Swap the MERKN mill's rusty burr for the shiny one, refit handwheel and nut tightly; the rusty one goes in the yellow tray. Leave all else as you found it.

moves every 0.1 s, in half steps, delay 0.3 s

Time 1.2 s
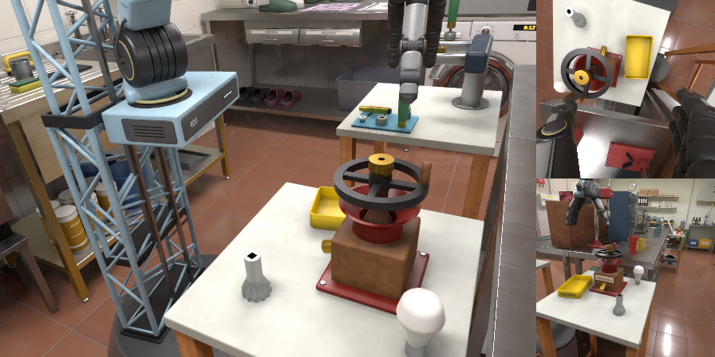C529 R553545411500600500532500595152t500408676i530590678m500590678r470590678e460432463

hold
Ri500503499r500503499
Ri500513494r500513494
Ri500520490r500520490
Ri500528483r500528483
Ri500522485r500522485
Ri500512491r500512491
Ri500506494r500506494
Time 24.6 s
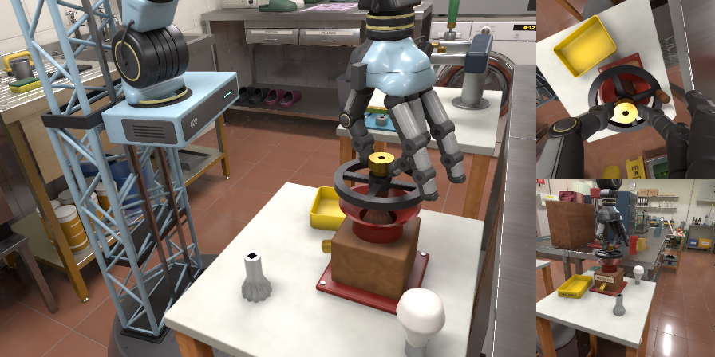C529 R537571387500600500573500431030t500472675i530601674m500525678r470600675e470437456

R498498499500408500500
R498498499500410500500i500497501
R498498499500410500500
R498498499500408500500
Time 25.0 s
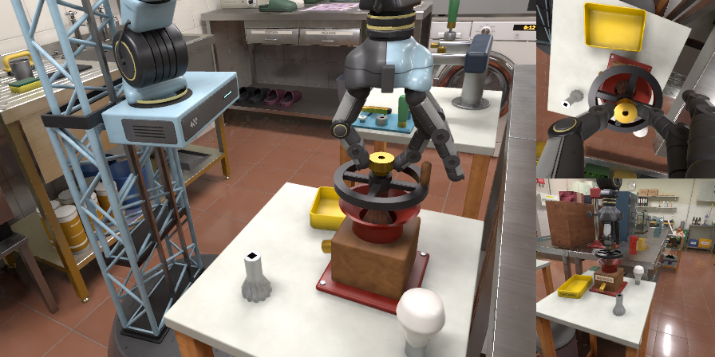C529 R537571387500600500600500491030t500472675i530597675m500525678r470600675e466437453

R498498499500408500500
R500498500500408500500
R500498500500408500500
R500498500500408500500
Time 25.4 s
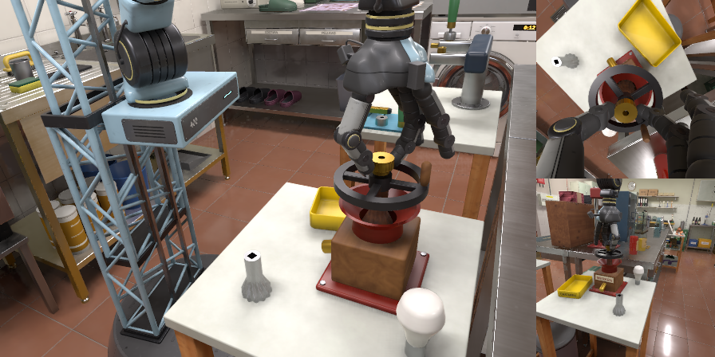C529 R537570387500600500584500555030t500473675i530595676m500526678r470600675e463437449

R500500500500408500500
R500500500500408500500
R500500500500408500500
R500500500500406500500
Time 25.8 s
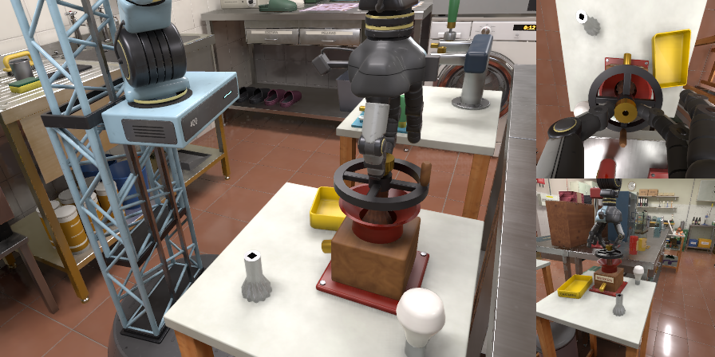C529 R537570387500600500532500595030t500472676i530595676m500525678r470600675e459438445

R500498500500404500500
R500500500500404500500
R500500500500426500500
R500498500500462500500
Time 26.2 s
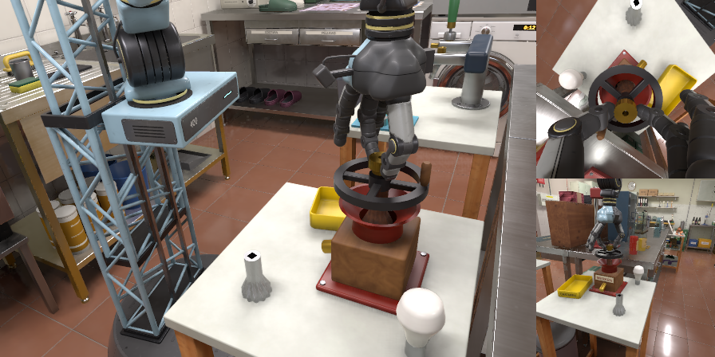C529 R537570387500600500465500594030t500472676i530595676m500525678r470600675e455439440

hold
hold
R500498500500504500500t500508498m500487496
R499498502500506500500t500503499m500496499
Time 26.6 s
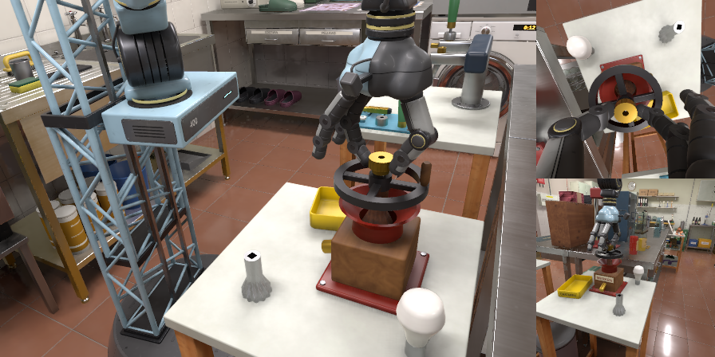C529 R537570387500600500429500570030t500472676i530595676m500525678r470600675e453440438

R500500500498508499500t500499500m500501500
R500500500500510500500
R500500500500520500500t500499500m500501500
R500500500500536500500t500499500
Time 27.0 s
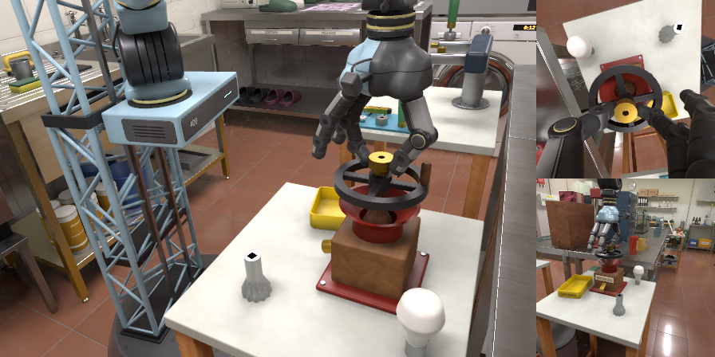C529 R537570387500600500431500572031t500472676i530595676m500526678r470600675e453440438

R499500502500562500500t500497500m500503500
R500500500500584500500t500495500i500510495m500505500r500508495
R500500500500594500500i500519489r500514491
R500498500500594500500i500520488r500519487
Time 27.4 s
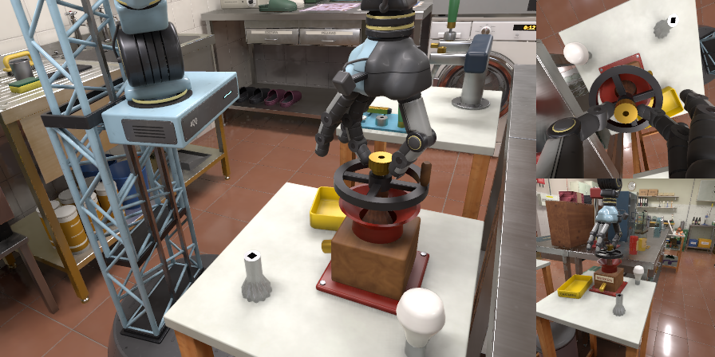C529 R537570387500600500446500584034t500470676i530595676m500528678r470600675e455439440

R500498500500594500500i500519487r500515489
R500500500500594500500t500499500i500513491r500512491
R500500500500592500500i500508494r500507494
R499500502500590500500i500504497
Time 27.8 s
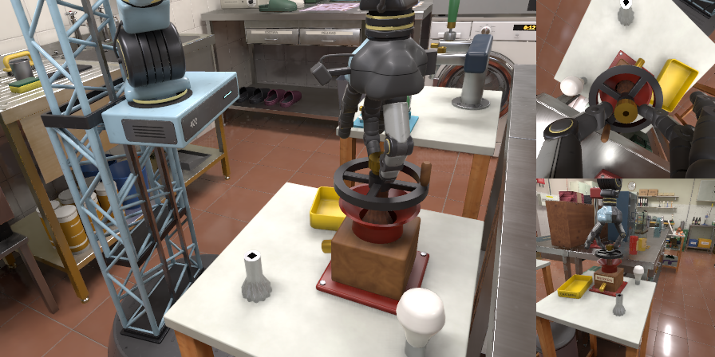C529 R537570387500600500511500599043t500466676i530613666m500532678r470615665e459438445

R500500500500590500500r500502498
R500500500500592500500i500501499
R500496500500592500500
R499496502500592500500
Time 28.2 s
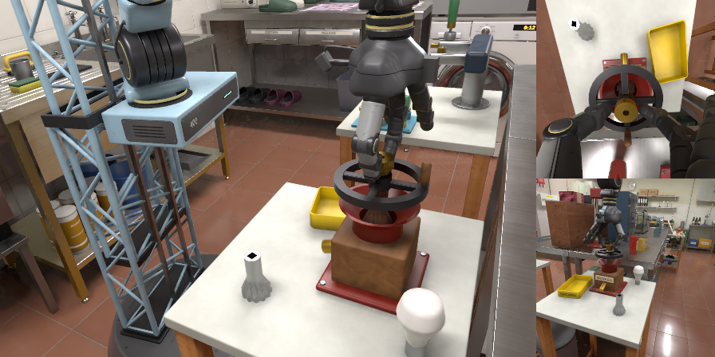C529 R537570387500600500570500571044t500466676i530624658m500532678r470623658e463437449

R500498500500590500500i500501499
R502500501500590500500
R502500501500592500500
R500500500500592500500
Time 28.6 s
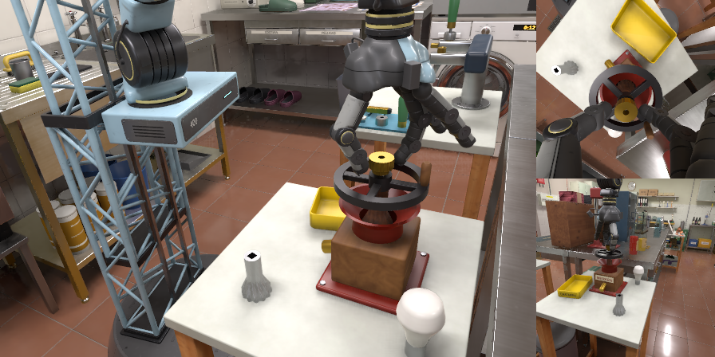C529 R537570387500600500599500511044t500465676i530624658m500532678r470624657e466437453

R500500500500590500500
R500500500500590500500
R500500500500592500500
R500500500500592500500
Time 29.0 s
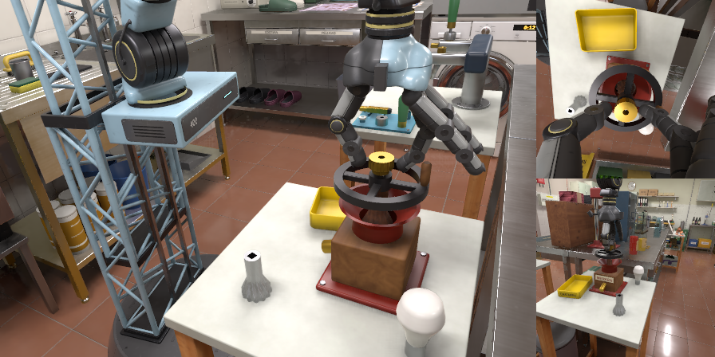C529 R537570386500600500585500447044t500465676i530625657m500532678r470624657e470437457

R500502500500590500500
R500502500500590500500
R500500500500592500500
R500500500500592500500e513502513
